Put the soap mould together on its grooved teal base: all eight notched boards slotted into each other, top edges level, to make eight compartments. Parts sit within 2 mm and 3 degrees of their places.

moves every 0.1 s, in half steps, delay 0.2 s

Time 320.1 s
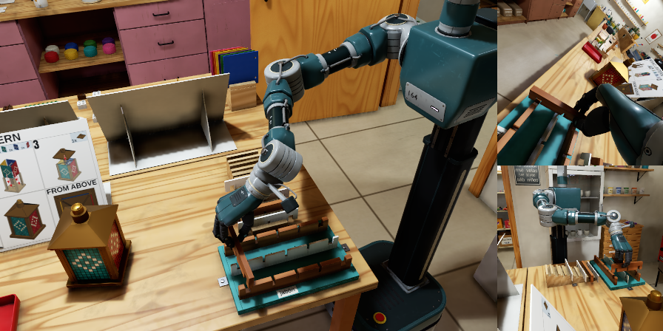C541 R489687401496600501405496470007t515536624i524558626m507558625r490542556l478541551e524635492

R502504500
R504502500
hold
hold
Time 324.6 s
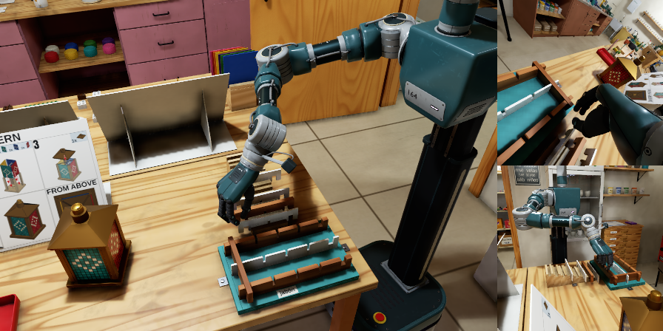C541 R491691424502600497423500437010t516536623i523560625m506561625r490540565l479539559e519637525

R507492572500444500500t501508498i500496499m500496499r500501498l500500498
R507492572500444500500t500498501i501500500m500501500r500500501l500500501
R505492572502444502500m500502501r500500501l500500501
R505494572502444502500
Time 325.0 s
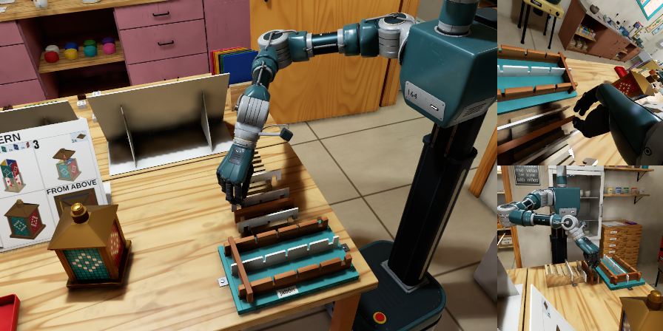C541 R493689440503600499455500411006t516538623i523559625m506559624r490540565l479539559e521634543

R505496572502446500500
R507498568502446500500
R507504552502450500500
R503510532500456500500e500506498
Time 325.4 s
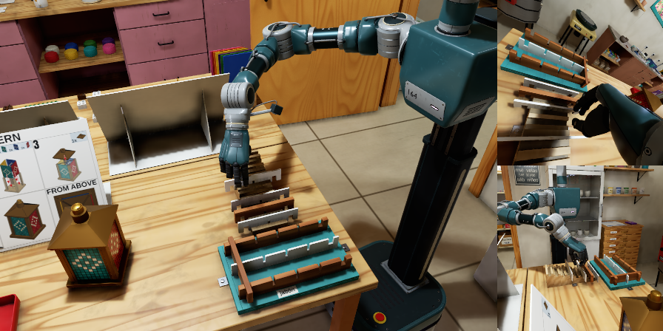C541 R493688456502600500495500400011t515534624i524560625m506560625r490540566l479539560e524633555

R502512516502470500500
R502510506502484500500
R504506502500492500500
hold
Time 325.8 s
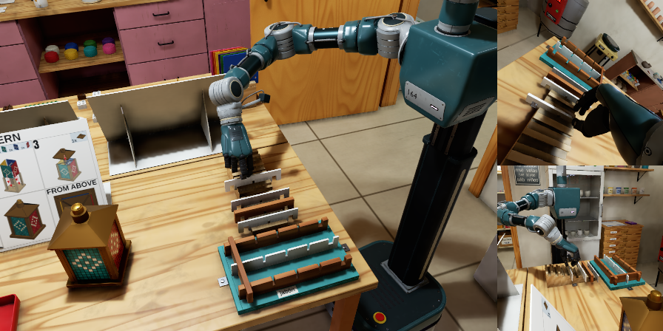C541 R494689464501600501526501403011t515534624i524560625m506560625r490540566l479539560e525634556

hold
hold
R504510498
R506520498500498500500
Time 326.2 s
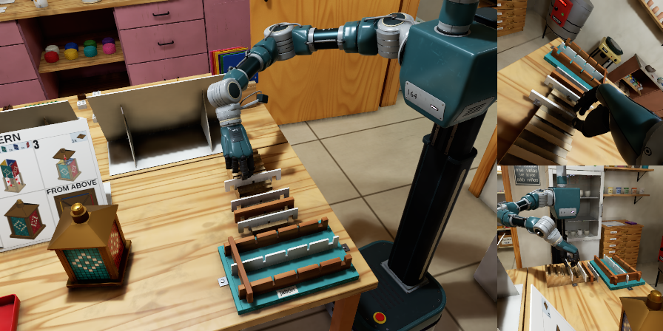C541 R494690465502600501530500404011t515534624i524560625m506560625r490540566l479539560e525634556

R506524498
R504522498t500503500i500498500m500498500
R502516500t500505500i500495500m500495500
R502506500t500505500
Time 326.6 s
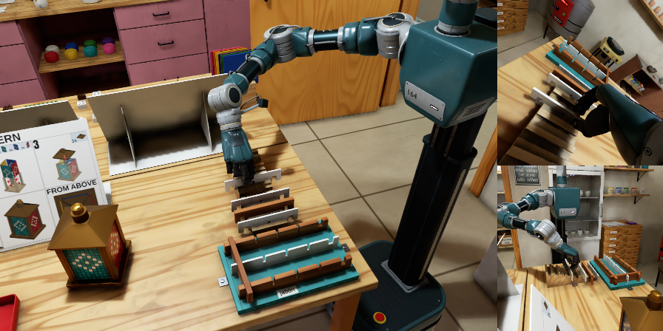C541 R495694464502600501531500405011t515534624i524560625m506560625r490540566l479539560e525636555

Rt500505500i500495500m500495500
Rt500500499m500495500
Rt500502499i499499499m500499499
Rt501509497i499497498m499498498r500500499l500500499
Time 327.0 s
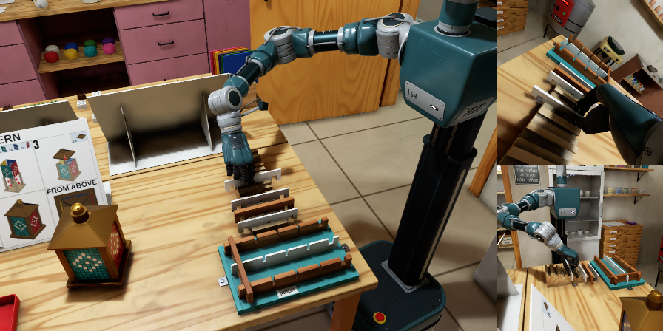C541 R495696464502600501530500405003t515538625i524555626m507555626r490540566l479539560e526637555

Rt501516495i498495498m499496497r500500497l500500497
Rt502517494i498493498m499494497l501500497
R502494500m500493497r500500497
R502490500i499492497r500500497l501501498
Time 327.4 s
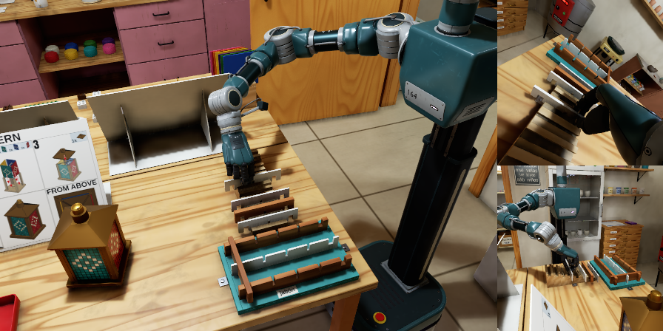C541 R495696464502600501530500405001t515540624i524555625m506555625r490540564l478539558e526637555

R504478498t502514495r500500497l501500498
R504466494500502502500r500500497l500500498
R508454476500518502500r500500497l500500498
R513454454500536500500e492474494
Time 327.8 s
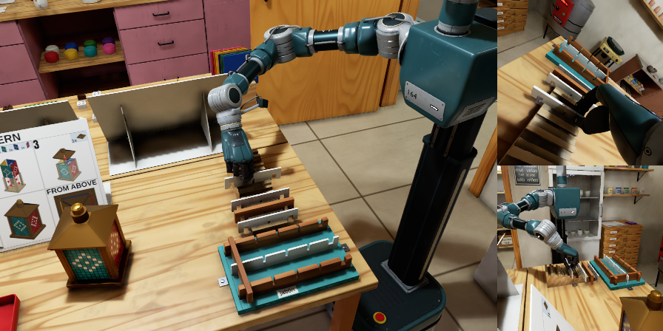C541 R495693464501600501530500405000t515539624i524555625m507555625r490540561l479540555e525636555

R517470432500550502500r500501498l500501498
R518490416500560502500
R520498408498564502500
R522498406498564502500r499501499l500501499
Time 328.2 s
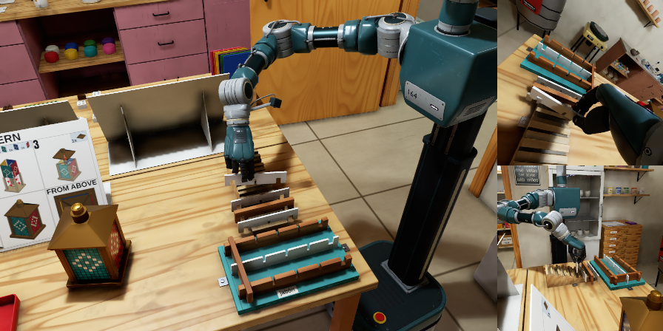C541 R496686453500600501501501400000t515539624i524554625m507555625r491541558l479540553e524632554

R522498406498562504500
R520500408498564504500
R520500408496564504500r500501499
R520500408498564504500
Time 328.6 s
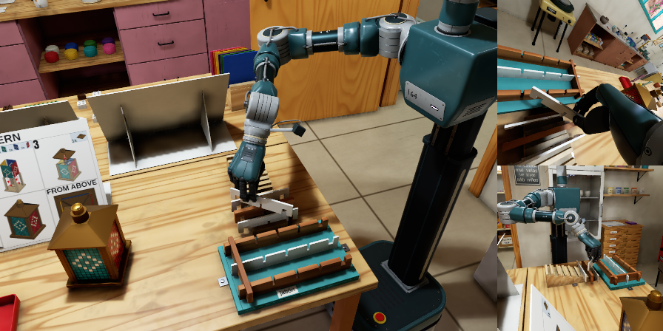C541 R500686433498600501456500410000t515539624i524554625m507555625r490542557l478541552e519631540

R518502410498566504500e504514372
R518502414498564504500
R515506432500558504500
R513510454500550502500
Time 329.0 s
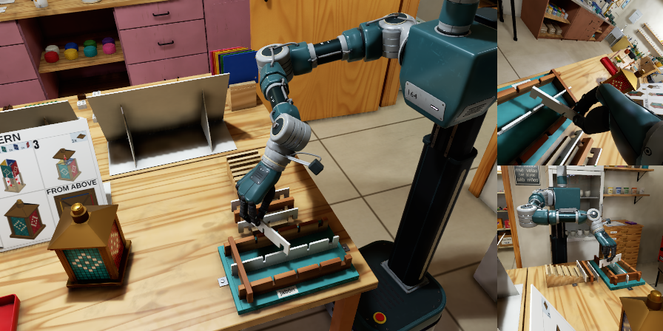C541 R503686414496600500419497441000t515539624i524554625m507555625r490542556l478542551e518635516

R506510476500536502500
R504510490500520502500
R502508498
R502508500
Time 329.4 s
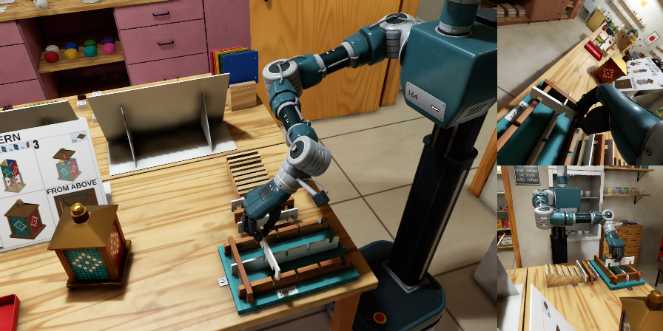C541 R504687405494600501405495469000t515539624i524554625m507555625r490542556l478542551e522637497

R502506500
R504504498
R504502498
R504502500
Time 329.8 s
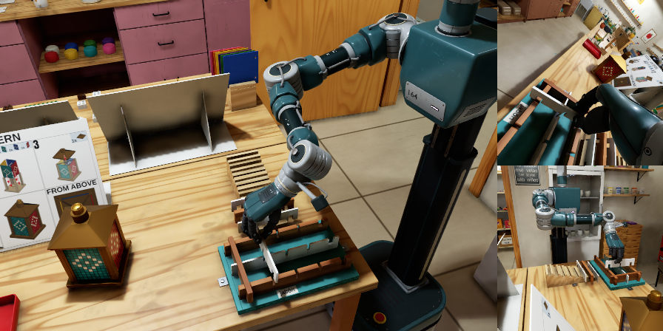C541 R504689405494600501405495471000t515539624i524554625m507555625r490542556l478542551e523638496

hold
hold
hold
R502504500498504498500
R502508500498504496500
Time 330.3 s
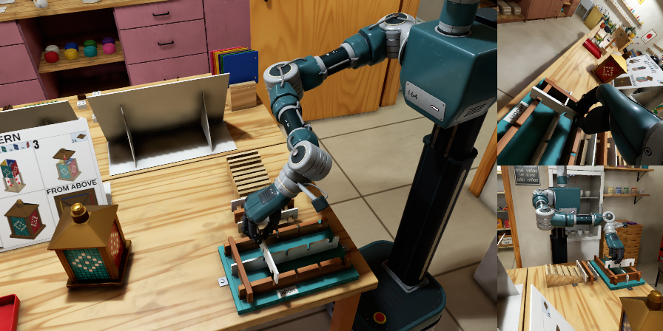C541 R504690405494600501405495471000t515539624i524554625m507555625r490542556l478542551e523639496

R502512500498502496500
R502512498
R502516498e502504496
R502520500e502504496
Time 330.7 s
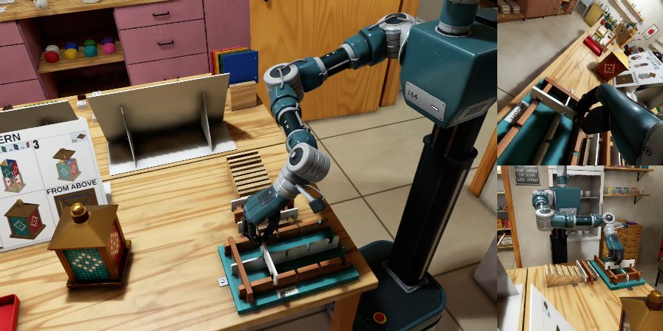C541 R504692405496600500404497473000t515539624i524554625m507555625r490542556l478542551e523640496

R502518500
R502514500
R504510500
R504508500
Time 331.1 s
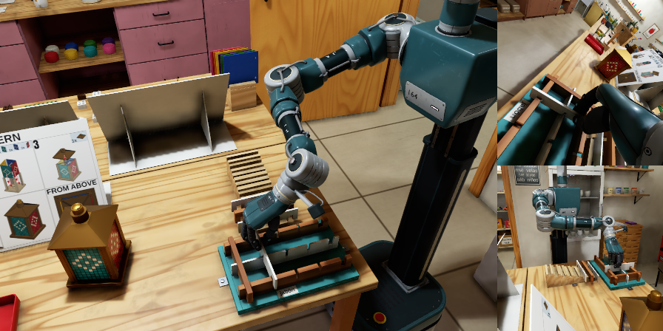C541 R504696405496600500404497473000t515539624i524554625m507555625r490542556l478542551e524641496

R502508500498502500500
R502508500
R502504500498500500500
hold
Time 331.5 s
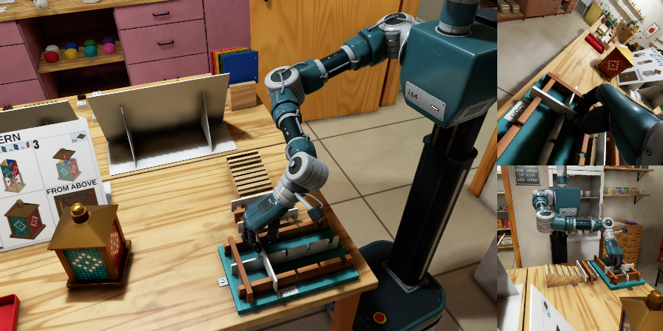C541 R504698405497600499404496473000t515539624i524554625m507555625r490542556l478542551e524642496

hold
R502504500
R502508498
R502512498
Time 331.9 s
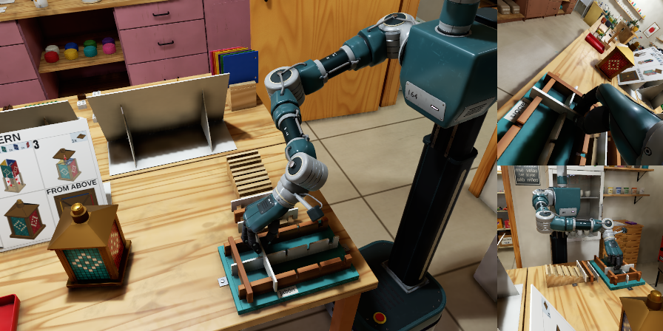C541 R504698405497600498404496473000t515539624i524554625m507555625r490542556l478542551e524643497

R504514500
R502512500
R502508500t500511496i498495498m499495497
Rt500504499i499498499m500498499
